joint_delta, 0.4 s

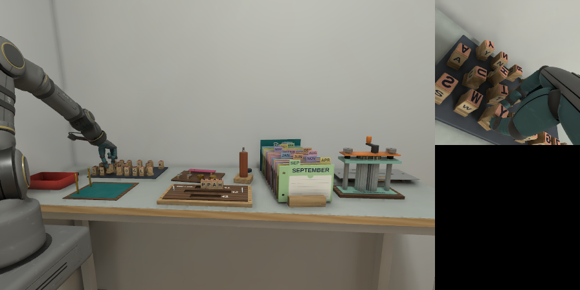R joints -41 24 -33 106 -12 21 39, 549 71 51, 0 0 -100, 96 -26 0, 6, tips 13 26 105, 13 52 106, 6 37 55. Torso joints 441. Base. Camera -308 -474 292, 98 12 -18, 12 -99 -2

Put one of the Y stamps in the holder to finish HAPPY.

R595375517567524509343494t501507497i501493497m500500499 B500500500
